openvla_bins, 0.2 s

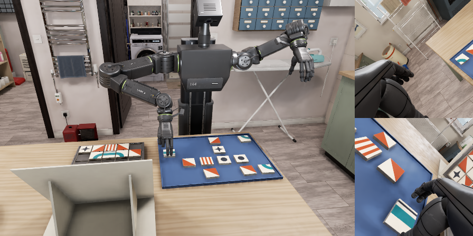R -36 131 1053, -1 90 44, 8 44 -90, 67, tips 13 -1 105, 20 79 105, 5 79 105, -9 34 56, -18 33 50. L 504 -178 1030, 0 90 44, -13 -43 89, 81, tips 13 10 103, 18 -89 104, 3 -90 105, -11 -90 102, -24 -88 86. Base. Camera 1475, 0 -90 -44

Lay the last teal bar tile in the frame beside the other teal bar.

128 137 132 128 128 128 159 128 135 128 128 121 128 128 121 128 128 128 128 128 128 128 128 128 128 128 128 128 255 128 128 128 128 128 128 128 128 128 128 128 128 128 128 128 128 128 128
